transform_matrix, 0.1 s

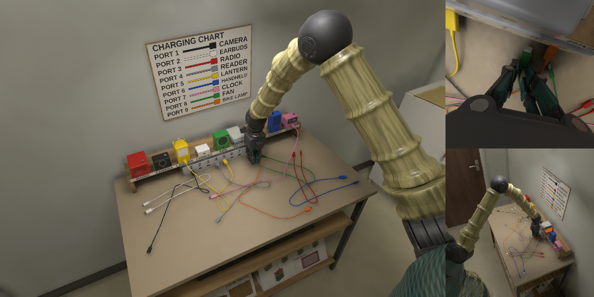R 551 -681 36, 3 -4 -100, -82 -58 0, 15. Base. Camera 477 211 852, 18 -74 -64, -98 -19 -5
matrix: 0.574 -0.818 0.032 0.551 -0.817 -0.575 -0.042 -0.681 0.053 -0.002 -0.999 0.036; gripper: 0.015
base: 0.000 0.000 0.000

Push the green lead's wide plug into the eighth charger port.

matrix: 0.576 -0.817 0.033 0.551 -0.816 -0.577 -0.043 -0.682 0.055 -0.002 -0.999 0.034; gripper: 0.000
